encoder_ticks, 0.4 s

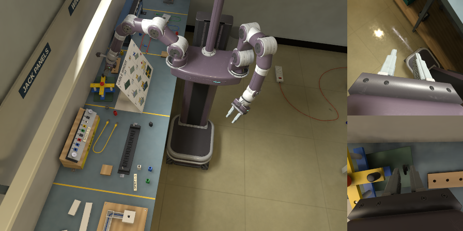R joints 101 53 34 72 89 8 71, -3 -685 81, 7 -38 -92, -98 -18 0, 25. L joints 25 -5 70 113 105 29 4, 310 187 191, 35 -36 -87, -73 -69 -1, 41. Torso joints 854. Base. Camera 1308 -104 1553, -57 -3 -82, -14 99 6
3194,2650,2430,2869,3061,2137,2858,25,2329,1988,2840,3334,3243,2380,2097,41,854,0,0,2048

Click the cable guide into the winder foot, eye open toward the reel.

3217,2467,2437,3007,3019,2186,2837,25,2328,1988,2840,3334,3244,2380,2097,41,854,0,0,2048
